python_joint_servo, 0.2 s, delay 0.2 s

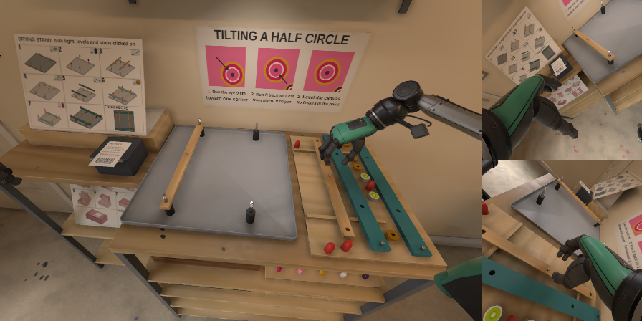R joints 56 77 -53 82 118 -75 -74, 461 -413 97, 0 0 -100, 32 95 0, 33, tips 15 23 124, 24 71 125, 6 71 125, -10 40 66, -21 39 59. L joints 57 105 -44 130 98 -54 9, 398 323 218, 0 -1 -100, -93 37 0, 96, tips 15 12 123, 21 -106 124, 4 -106 125, -13 -107 122, -28 -104 102. Torso joints 280. Base. Head -15 38. Camera 121 -23 491, 70 -20 -68, -26 -97 2
right.servo_j([0.971, 1.351, -0.920, 1.438, 2.054, -1.316, -1.297])
right.gripper.move(0.033)
right.move_thumb(0.015, 0.023, 0.124)
right.move_index(0.024, 0.071, 0.125)
right.move_middle(0.006, 0.071, 0.125)
right.move_ring(-0.010, 0.040, 0.066)
right.move_little(-0.021, 0.039, 0.059)
left.servo_j([0.994, 1.828, -0.770, 2.261, 1.708, -0.946, 0.152])
left.gripper.move(0.096)
left.move_thumb(0.015, 0.012, 0.123)
left.move_index(0.021, -0.106, 0.124)
left.move_middle(0.004, -0.106, 0.125)
left.move_ring(-0.013, -0.107, 0.122)
left.move_little(-0.028, -0.104, 0.102)
torso.move(0.280)
base.move(0.000, 0.000, 0.000)
head.move(-0.263, 0.663)

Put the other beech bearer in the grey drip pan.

right.servo_j([0.930, 1.334, -0.933, 1.417, 2.052, -1.274, -1.334])
right.gripper.move(0.034)
right.move_middle(0.006, 0.072, 0.125)
head.move(-0.265, 0.662)
